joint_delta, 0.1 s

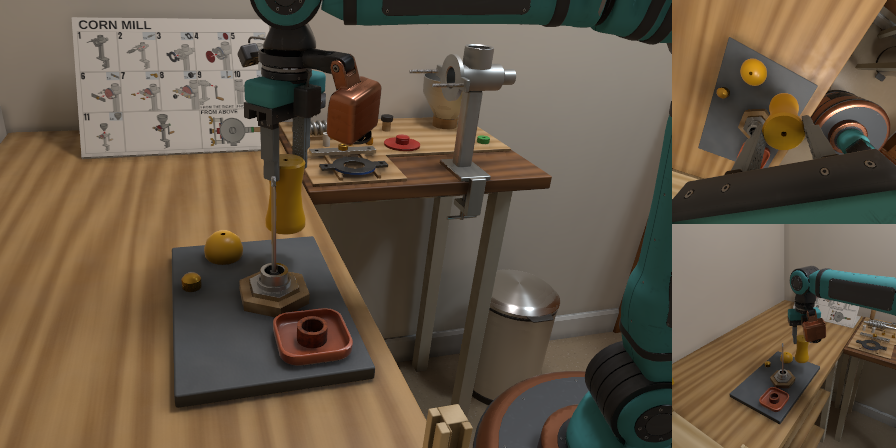R joints 7 0 92 0 87 -144, 658 -68 167, 0 0 -100, -68 -74 0, 50. Camera 697 670 454, -13 -88 -45, -99 13 4

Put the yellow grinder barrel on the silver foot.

R489508418500574511491
